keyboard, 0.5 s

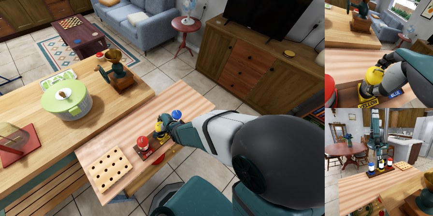R -10 667 314, -33 95 3, 0 -3 100, 50, tips 15 14 124, 24 79 125, 6 79 125. Base. Head 50 57. Camera 805, 0 84 54, 100 0 0

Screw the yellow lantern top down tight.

> d3 i2 e14 j17 z10 thumb -2 -12 1 index 1 8 0 middle 0 7 0
